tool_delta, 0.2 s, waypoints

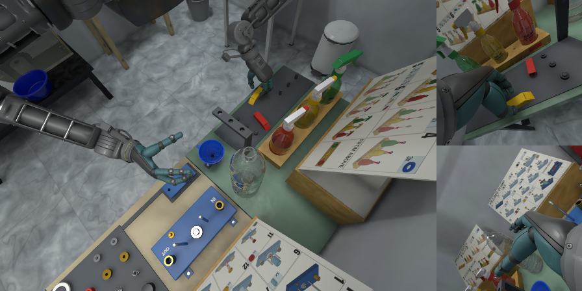R -138 479 199, 96 -4 27, 27 0 -96, 95, tips 15 -8 124, 21 101 126, 4 102 125, -13 102 121. L 96 664 545, -2 100 2, -79 -3 61, 31, tips 15 -23 124, 24 -69 126, 6 -70 125, -10 -40 66. Base. Camera 710, -8 91 41, 100 9 0

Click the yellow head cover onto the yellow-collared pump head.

R500500500499500500501t500499500m499501500 L503497517500500501493t500496500i500506500m500504500r500500499 B500500500
